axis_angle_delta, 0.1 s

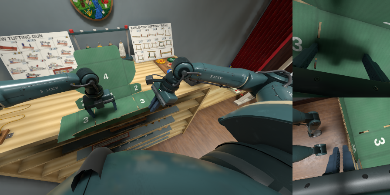R 349 -167 79, 9 43 -90, 100 -1 9, 8. L 471 47 15, 1 0 -100, 5 -100 0, 101. Base. Camera 102 -32 428, 65 -28 -71, -39 -92 0

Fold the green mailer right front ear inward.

right position: 0.1 -0.7 -3.1; rotation: 0.84 0.53 0.13 8.0; gripper: 0.0
left position: -0.2 0.0 -1.2; rotation: -0.12 0.92 -0.38 0.7; gripper: 10.0
base: 0.0 0.0 0.0
